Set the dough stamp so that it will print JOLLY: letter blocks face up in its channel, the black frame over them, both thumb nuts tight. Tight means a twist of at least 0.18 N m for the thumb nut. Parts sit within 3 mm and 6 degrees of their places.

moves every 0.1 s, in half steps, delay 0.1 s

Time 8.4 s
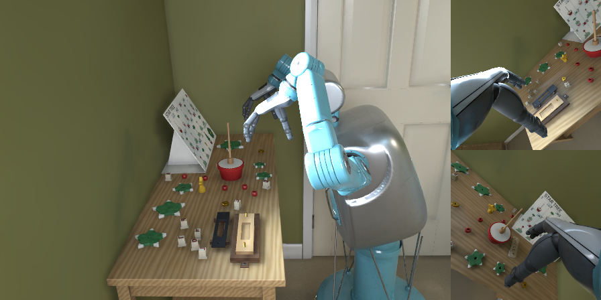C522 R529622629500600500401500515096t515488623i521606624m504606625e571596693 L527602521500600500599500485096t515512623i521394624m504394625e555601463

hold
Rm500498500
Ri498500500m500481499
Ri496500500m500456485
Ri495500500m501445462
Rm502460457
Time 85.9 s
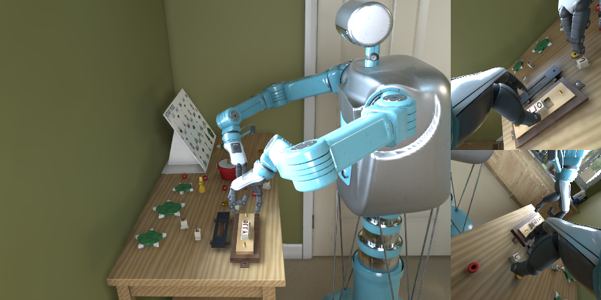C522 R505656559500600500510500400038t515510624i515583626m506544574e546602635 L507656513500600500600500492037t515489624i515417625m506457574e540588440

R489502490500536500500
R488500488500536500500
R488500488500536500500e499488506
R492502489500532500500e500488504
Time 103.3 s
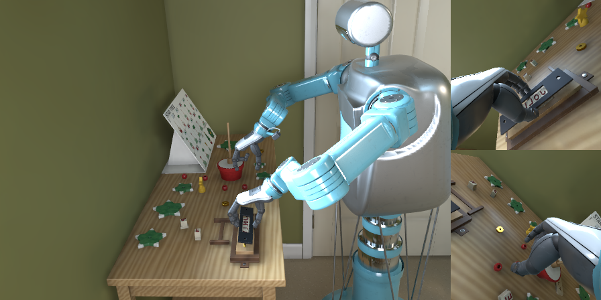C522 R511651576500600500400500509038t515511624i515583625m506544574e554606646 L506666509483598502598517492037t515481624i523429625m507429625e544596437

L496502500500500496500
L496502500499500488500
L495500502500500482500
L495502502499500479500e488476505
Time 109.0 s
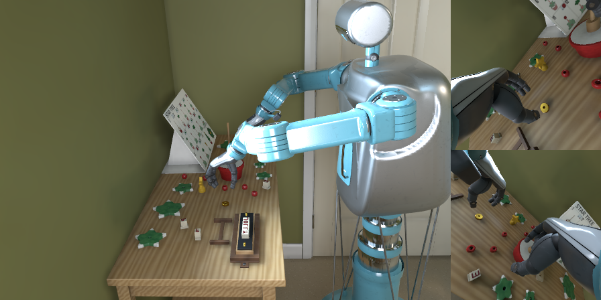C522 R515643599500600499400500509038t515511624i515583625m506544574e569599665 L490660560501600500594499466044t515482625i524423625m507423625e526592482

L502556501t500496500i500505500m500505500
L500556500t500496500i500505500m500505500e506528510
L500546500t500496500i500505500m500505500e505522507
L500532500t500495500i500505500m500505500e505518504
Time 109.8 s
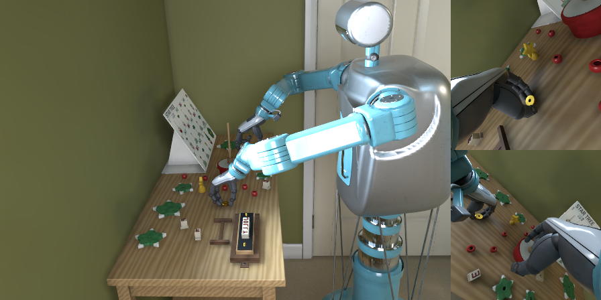C522 R515643599500600499400500509038t515511624i515583625m506544574e569599665 L490676560500600500594500466023t515473625i524435626m506435625e527600485

Lt500498500i500501500m500501500
Lt500493498i499503499m500502499
Lt501487496i499505498m500503498
Lt501484496i499507498m500505498
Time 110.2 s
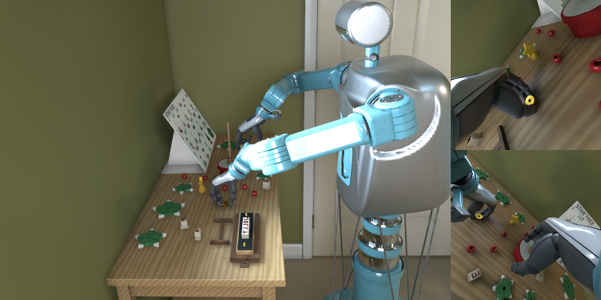C522 R515643599500600499400500509038t515511624i515583625m506544574e569599665 L490676560500600500594500466020t515472625i524436626m507437625e527600485

Lt501486496
Li499508498m499506498
hold
Rt500498500i501504501m500500504
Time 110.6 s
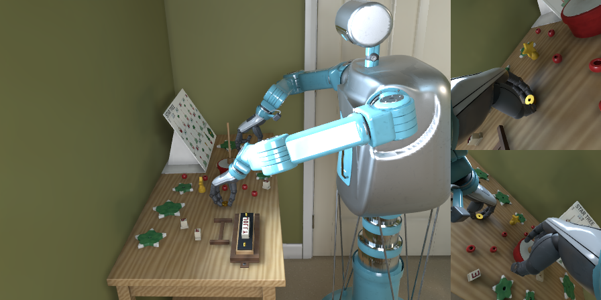C522 R515643599500600499400500509038t515511624i515583625m506544574e569599665 L490676560500600500594500466018t515470624i524436626m506438625e527600485

Rt500491501i504510501m499504522
Rt500483500i505518500m498526543
Rt500481499i506517499m500552544
Rt500486498i506511498m501555526
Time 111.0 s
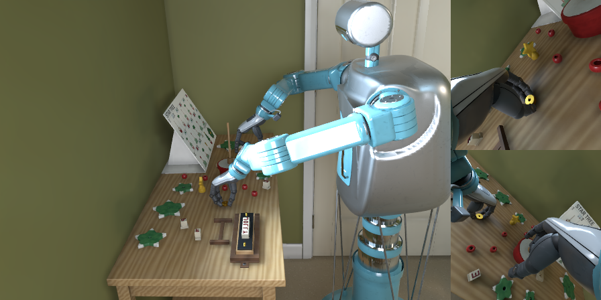C522 R515643599500600499400500509075t515494625i520601626m504568619e569599665 L490676560500600500594500466018t515470624i524436626m506438625e527600485

Rm502538507
Lt502488497i498509497
hold
Ri500501500
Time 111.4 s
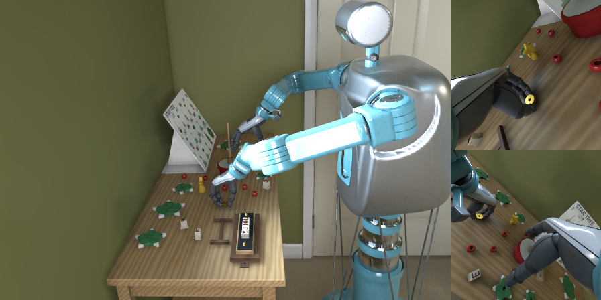C522 R515643599500600499400500509096t515488623i524605625m506605626e569599665 L490676560500600500594500466018t515470624i524436626m506438625e527600485

Rt500508502i500497501m500498500
Rt500513502i500492501m500492500 L502494501
Rt500515501i500488501m500489500 L502484501
R500500500502500501500t500511500m500489500 L500470500
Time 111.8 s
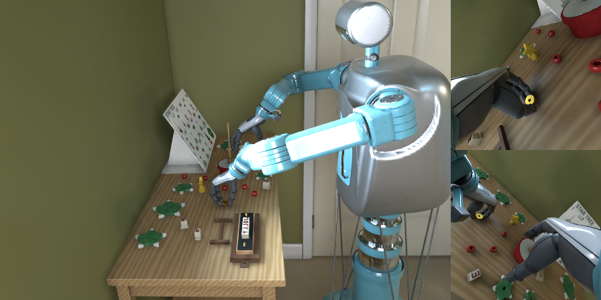C522 R515643599500600499400500509082t515500625i524596627m506598626e569599665 L490675560500600500594500466018t515470624i524436626m506439625e527600484

Rt500509499i500496498m500489499 L500460500
Rt500504500i500494499m500489500 L498450499
Rt500506500i500491499m500490500 L500442500502500501500e495464488
R506506496500498500500t500505500i500496500m500495500 L500444500e495462493
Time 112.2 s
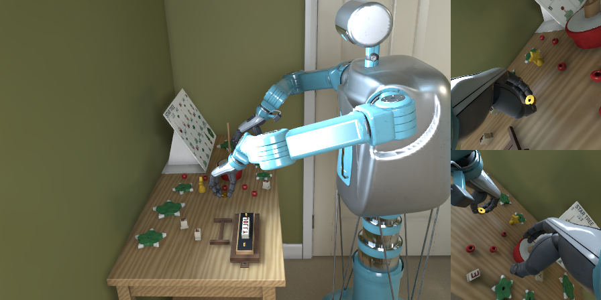C522 R515643599500600500400500509062t515508624i524586626m506584625e569598665 L490664560500600500594501466018t515470624i524436625m506439625e526594482

R512514493500494500500i500496500m500497500 L500452500
R518522491500492500500i500498500m500498500 L500466500
R520524490500492500500t501506500i500495500m500496500 L500476500
R521522488500492500500t501500500i500499500m500499500 L500488500
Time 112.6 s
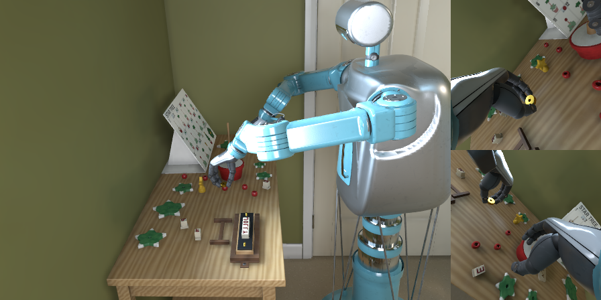C522 R518647598500600500400500504055t515512624i524583625m506581625e570600665 L490657560499600501594501466018t515470624i524436625m506439625e525589481

R518518491500494500500t500499500i500499500m500501500
R511512496
R503504499
hold
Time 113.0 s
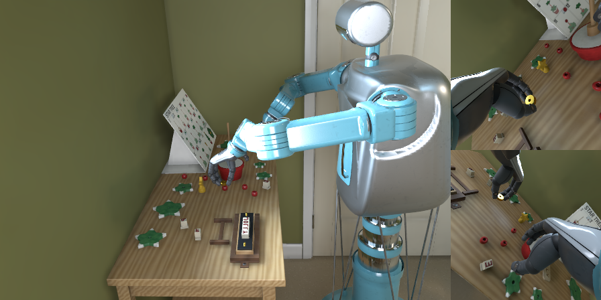C522 R521650596500600500400500501054t515513624i524581625m506581625e572602665 L490656560500600500594501466018t515470624i524436625m506439625e525589481

hold
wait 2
Re506520496
Re513546491
Re520562485
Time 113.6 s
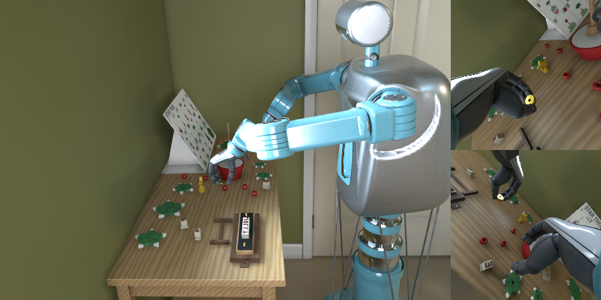C522 R521650596500600500400500501054t515513624i524581625m506581625e573607664 L490656560500600500594501466018t515470624i524436625m506439625e525589481

Re521566479
Re523566476
Re524568469
R500500500502498501500e525568463
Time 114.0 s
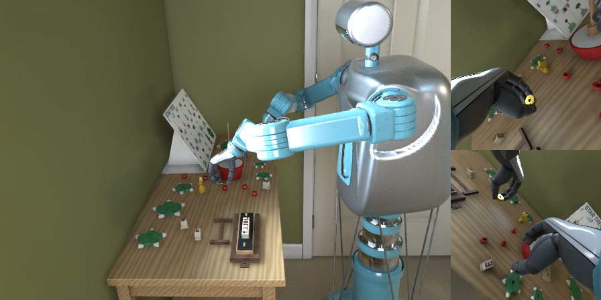C522 R521650596500600500400500501054t515513624i524581625m506581625e578621659 L490656560500600500594501466018t515470624i524436625m506439625e525589481

Re524568456
Re525568448
Re524568441
Re523564434
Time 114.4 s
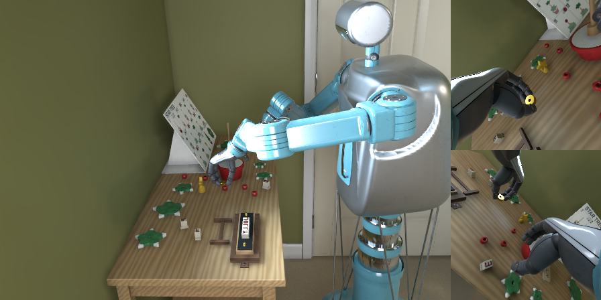C522 R521650596500600500400500500054t515513624i524581625m506581625e582632652 L490656560500600500594501466018t515470624i524436625m506439625e525589481

Re524560427
Re523554420
Re521548415
Re517536424
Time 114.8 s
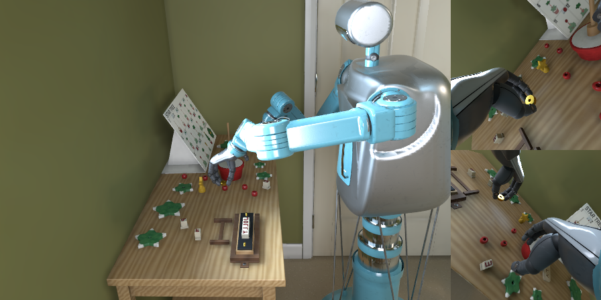C522 R521650596500600500400500500054t515513624i524581625m506581625e589648631 L490656560500600500594501466018t515470624i524436625m506439625e525589481

hold
R500500500
hold
hold
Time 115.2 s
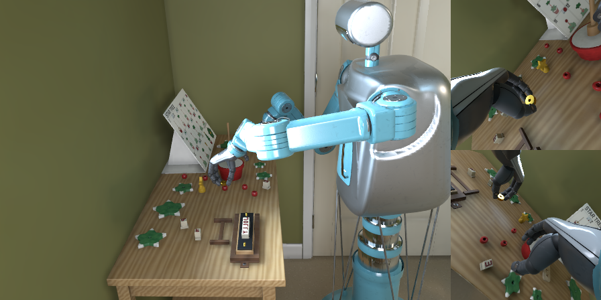C522 R521650596500600500400500500054t515513624i524581625m506581625e590650627 L490656560500600500594501466018t515470624i524436625m506439625e525589481

R500500500
R501498512500498500500 L501498498
R505494527500496500500 L500498496
R508490548500490500500 L499496493
R510486567498486499500 L501496489
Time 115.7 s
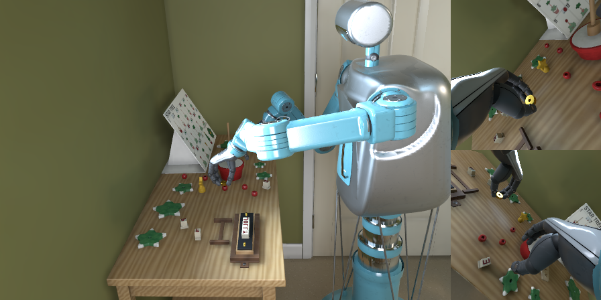C522 R521649599500600501400500498054t515513624i524581625m506581625e591649629 L490656559500600500594501466018t515470624i524436625m506439625e525589480

R513482588498482499500 L500494487
R514480600500480500500e534478559 L499494484
R516482604500478500500e535476557 L499494484498502499500
R516486604500478500500e534474554 L501494485
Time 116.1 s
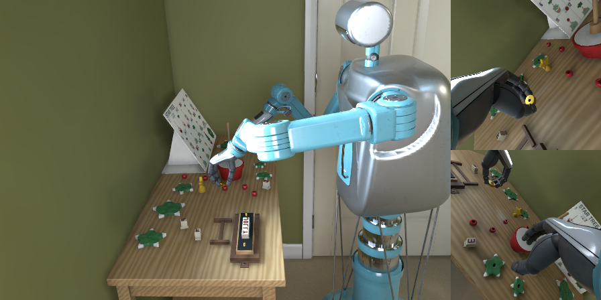C522 R524645620500600500401500483054t515513624i524581625m506581625e599644644 L490654556499600500594501466018t515470624i524436625m506439625e526587477

R515496603501476498500e535474548 L500494487
R513506602501474498500e534474541 L498494486
R514520600500472500500e533478534 L498496486
R514532600500472500500e528480529 L498496486
